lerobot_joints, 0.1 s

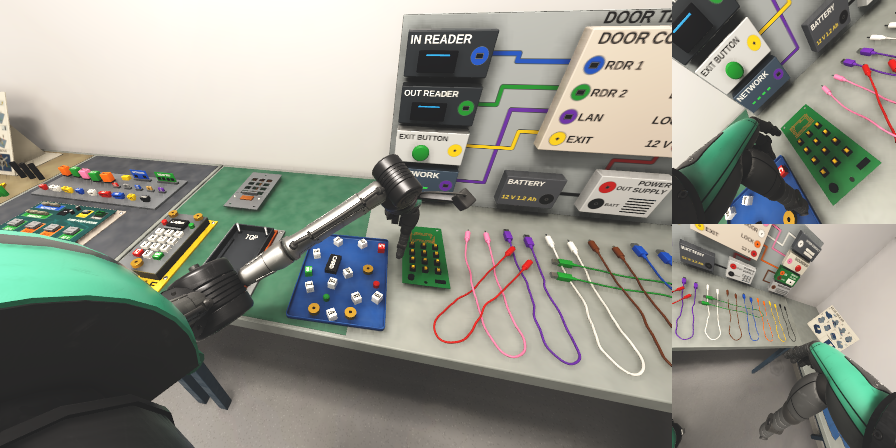R joints 118 106 -68 134 -89 103 -137, 289 -398 363, -1 1 -100, 94 -34 -1, 96, tips 15 -12 123, 21 106 124, 4 106 125, -13 107 122, -28 104 102. L joints 39 28 -32 102 18 -89 44, 557 174 89, 0 -2 -100, -98 -19 0, 72, tips 15 12 123, 15 -106 124, 6 -44 74, -10 -40 67, -21 -39 60. Torso joints 322. Base. Camera 96 47 507, 64 43 -64, 54 -84 -3
{"right_j1.pos": 118.1, "right_j2.pos": 106.3, "right_j3.pos": -67.6, "right_j4.pos": 133.9, "right_j5.pos": -89.1, "right_j6.pos": 102.9, "right_j7.pos": -136.9, "right_grip.pos": 100, "right_thumb_x.pos": 15.0, "right_thumb_y.pos": -12.1, "right_thumb_z.pos": 123.1, "right_index_x.pos": 21.1, "right_index_y.pos": 105.7, "right_index_z.pos": 124.2, "right_middle_x.pos": 4.0, "right_middle_y.pos": 106.3, "right_middle_z.pos": 125.3, "right_ring_x.pos": -12.5, "right_ring_y.pos": 106.7, "right_ring_z.pos": 121.6, "right_little_x.pos": -28.1, "right_little_y.pos": 104.4, "right_little_z.pos": 102.2, "left_j1.pos": 38.6, "left_j2.pos": 28.3, "left_j3.pos": -32.3, "left_j4.pos": 102.3, "left_j5.pos": 18.5, "left_j6.pos": -89.0, "left_j7.pos": 43.9, "left_grip.pos": 75, "left_thumb_x.pos": 14.9, "left_thumb_y.pos": 12.1, "left_thumb_z.pos": 123.1, "left_index_x.pos": 15.3, "left_index_y.pos": -105.5, "left_index_z.pos": 123.5, "left_middle_x.pos": 5.8, "left_middle_y.pos": -43.7, "left_middle_z.pos": 74.4, "left_ring_x.pos": -10.1, "left_ring_y.pos": -39.9, "left_ring_z.pos": 66.6, "left_little_x.pos": -21.1, "left_little_y.pos": -38.9, "left_little_z.pos": 59.7, "t1.pos": 322.1, "forward.pos": 0.0, "left.pos": 0.0, "turn_left.pos": 0.0}

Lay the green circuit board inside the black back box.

{"right_j1.pos": 118.2, "right_j2.pos": 106.3, "right_j3.pos": -67.5, "right_j4.pos": 134.0, "right_j5.pos": -89.0, "right_j6.pos": 103.0, "right_j7.pos": -136.7, "right_grip.pos": 100, "right_thumb_x.pos": 14.9, "right_thumb_y.pos": -12.0, "right_thumb_z.pos": 123.1, "right_index_x.pos": 21.1, "right_index_y.pos": 105.6, "right_index_z.pos": 124.3, "right_middle_x.pos": 3.9, "right_middle_y.pos": 106.3, "right_middle_z.pos": 125.3, "right_ring_x.pos": -12.6, "right_ring_y.pos": 106.7, "right_ring_z.pos": 121.6, "right_little_x.pos": -28.2, "right_little_y.pos": 104.3, "right_little_z.pos": 102.2, "left_j1.pos": 43.2, "left_j2.pos": 19.3, "left_j3.pos": -37.3, "left_j4.pos": 92.9, "left_j5.pos": 8.9, "left_j6.pos": -91.7, "left_j7.pos": 52.9, "left_grip.pos": 75, "left_thumb_x.pos": 14.8, "left_thumb_y.pos": 12.8, "left_thumb_z.pos": 122.8, "left_index_x.pos": 15.8, "left_index_y.pos": -106.0, "left_index_z.pos": 123.6, "left_middle_x.pos": 5.8, "left_middle_y.pos": -43.7, "left_middle_z.pos": 74.3, "left_ring_x.pos": -10.1, "left_ring_y.pos": -40.0, "left_ring_z.pos": 66.3, "left_little_x.pos": -21.7, "left_little_y.pos": -39.2, "left_little_z.pos": 60.5, "t1.pos": 322.2, "forward.pos": -0.1, "left.pos": -0.1, "turn_left.pos": 0.0}
